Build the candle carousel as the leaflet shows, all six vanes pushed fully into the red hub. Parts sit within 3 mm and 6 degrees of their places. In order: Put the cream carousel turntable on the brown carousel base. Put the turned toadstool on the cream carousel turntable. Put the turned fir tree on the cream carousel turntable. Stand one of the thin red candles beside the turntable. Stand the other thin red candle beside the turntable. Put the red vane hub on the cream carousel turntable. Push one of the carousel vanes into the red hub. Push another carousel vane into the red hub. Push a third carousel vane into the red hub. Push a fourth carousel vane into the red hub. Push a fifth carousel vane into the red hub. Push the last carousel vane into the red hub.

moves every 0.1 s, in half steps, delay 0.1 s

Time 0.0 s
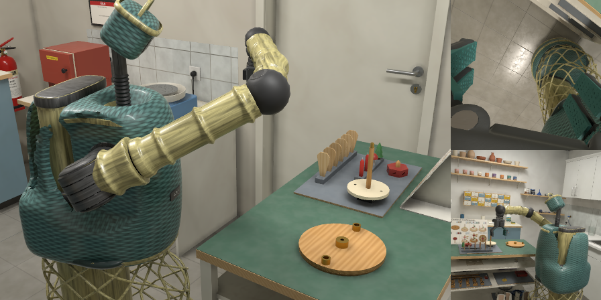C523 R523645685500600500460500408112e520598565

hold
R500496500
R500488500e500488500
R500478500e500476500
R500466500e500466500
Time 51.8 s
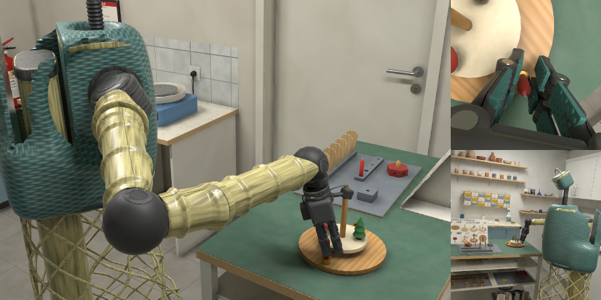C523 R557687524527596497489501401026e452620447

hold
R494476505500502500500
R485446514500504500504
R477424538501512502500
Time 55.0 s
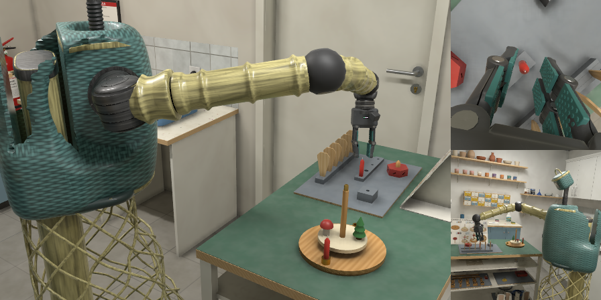C523 R610677650497596474400500509032e554585566

R502504499
R501520493
R499536489
R499544489
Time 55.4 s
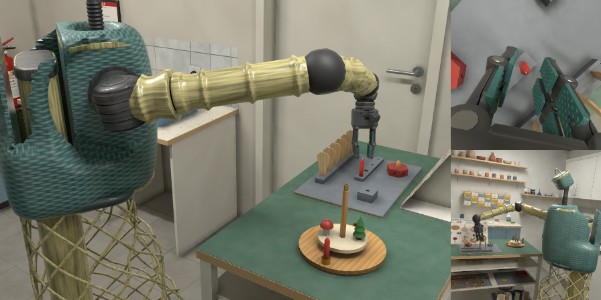C523 R610679650498597474400500509032e554586565

R497540490
R498532492
R499522494502500499475
R498512496
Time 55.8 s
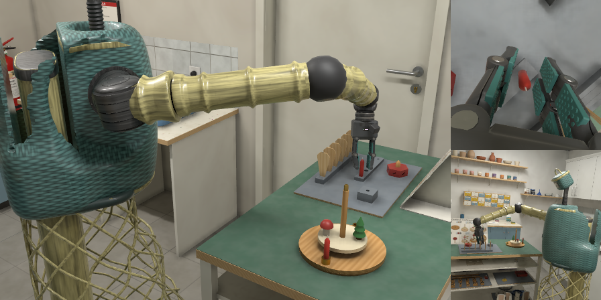C523 R610688647497597474400500509032e555590565

R499506498
hold
hold
R498474496
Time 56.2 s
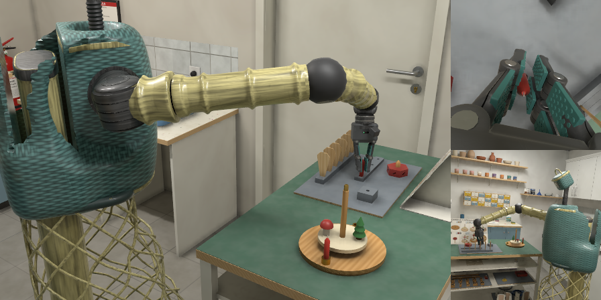C523 R610689647498597475400500509013e555591564

R495450489
R488442466
R481454438
R473468409500502500500
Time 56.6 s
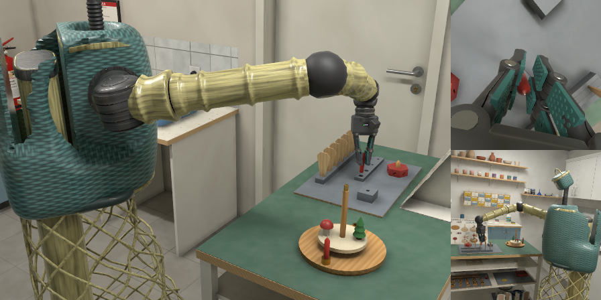C523 R608680641498597475400500509013e554586559

R467480389
R463486380499502503500e467488383
R462488378e462498383
R462490378
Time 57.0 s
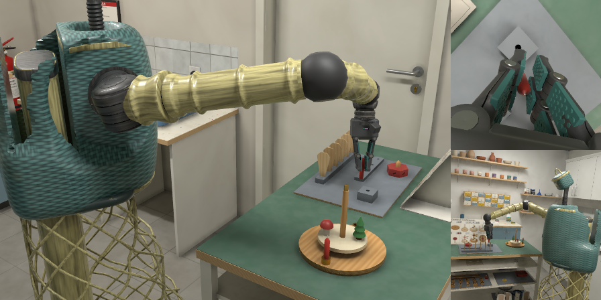C523 R601676618498597475400501510013e548581536

R462490378
R462490378498502501500
R462490378
R462492378
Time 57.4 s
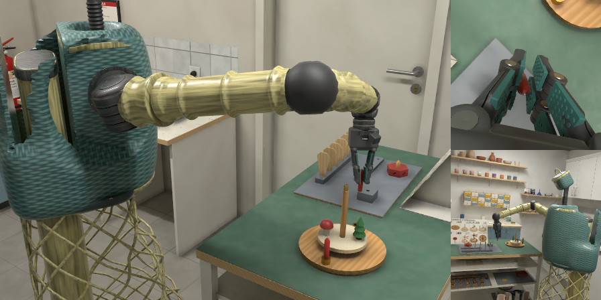C523 R593674592498597475401501511013e538581511

R463496380
R466506390499502503500e432526408
R471516405
R480528436
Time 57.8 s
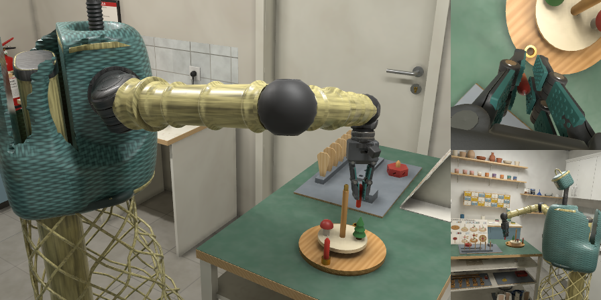C523 R586674567497597475401500511013e523584489

R489532470
R496524491
hold
hold
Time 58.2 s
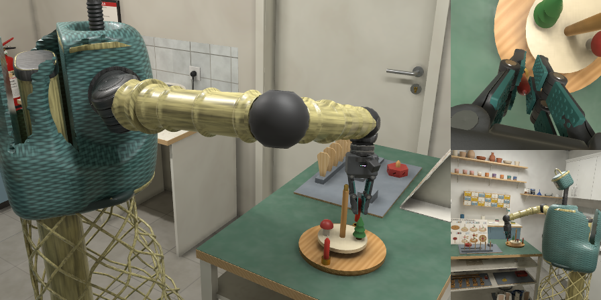C523 R584680561496597475401499512013e518587483

hold
hold
R501498502
hold
